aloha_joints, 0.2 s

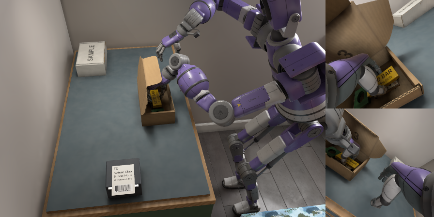R joints 123 72 -92 127 61 -68 57, 491 -240 1010, 4 -1 -100, 100 7 4, 62, tips 15 8 125, 21 85 125, 4 85 125, -13 85 121. L joints 85 4 -60 86 19 -93 60, 581 -65 918, 1 0 -100, -100 -2 -1, 37, tips 15 -19 124, 21 -71 125, 4 -71 125, -12 -70 122. Torso joints 417. Base. Camera 664 939 1796, -9 -72 -69, -99 12 0
[1.486, 0.073, -1.043, 1.498, 0.340, -1.631, 1.045, 0.39, 0.015, -0.019, 0.124, 0.021, -0.071, 0.125, 0.004, -0.071, 0.125, -0.012, -0.070, 0.122, 2.139, 1.257, -1.603, 2.218, 1.062, -1.190, 0.989, 0.65, 0.015, 0.008, 0.125, 0.021, 0.085, 0.125, 0.004, 0.085, 0.125, -0.013, 0.085, 0.121, 0.417, 0.000, 0.000, 0.000]

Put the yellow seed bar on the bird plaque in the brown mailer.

[1.486, 0.073, -1.042, 1.499, 0.340, -1.631, 1.045, 0.41, 0.015, -0.018, 0.124, 0.021, -0.073, 0.125, 0.004, -0.073, 0.125, -0.012, -0.072, 0.122, 2.139, 1.258, -1.603, 2.218, 1.062, -1.190, 0.990, 0.65, 0.015, 0.008, 0.125, 0.021, 0.085, 0.125, 0.004, 0.085, 0.125, -0.013, 0.085, 0.122, 0.417, 0.000, 0.000, 0.000]
